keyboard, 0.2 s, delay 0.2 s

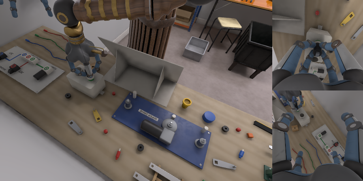R -491 307 689, 18 74 -64, -91 37 17, 195, tips 0 -110 179, 109 0 179, 0 109 179, -109 0 179. L -216 503 473, 0 100 0, 46 0 -89, 24, tips 0 21 178, 22 0 179, 0 -22 178, -22 0 178. Base. Camera 644, 3 81 59, 100 -4 0

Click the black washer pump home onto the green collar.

L> f8 x16 thumb -1 -2 -1 index -1 1 -2 middle -1 1 -2 ring 2 -1 -2
